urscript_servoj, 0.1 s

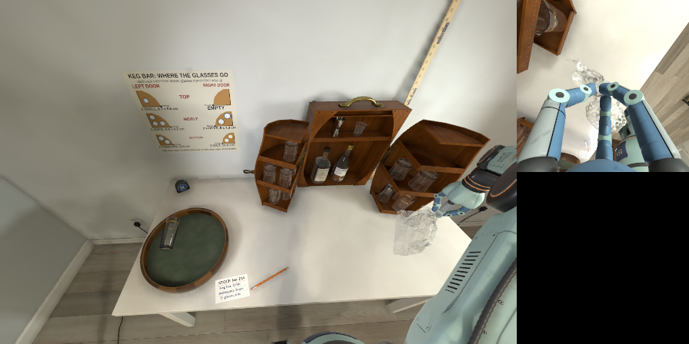R joints 51 45 67 5 65 135, 390 -489 228, 0 0 -100, -99 15 0, 8, tips 0 -18 147, 9 -3 146, -5 8 144. Torso joints 306. Base. Head -3 43. Camera 53 206 784, 73 -4 -68, -5 -100 0
servoj([0.8968, 0.7847, 1.1690, 0.0889, 1.1273, 2.3572])
rq_move(240)
set_thumb([0.000, -0.018, 0.147])
set_index([0.009, -0.003, 0.146])
set_middle([-0.005, 0.008, 0.144])
set_torso([0.306])
set_base([0.000, 0.000, 0.0000])
set_head([-0.0497, 0.7488])

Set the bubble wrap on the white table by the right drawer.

servoj([0.9066, 0.8216, 1.1533, 0.0904, 1.1063, 2.5974])
rq_move(255)
set_thumb([0.000, -0.005, 0.141])
set_index([-0.012, -0.006, 0.135])
set_middle([0.003, -0.001, 0.137])
set_base([0.000, 0.000, 0.0003])
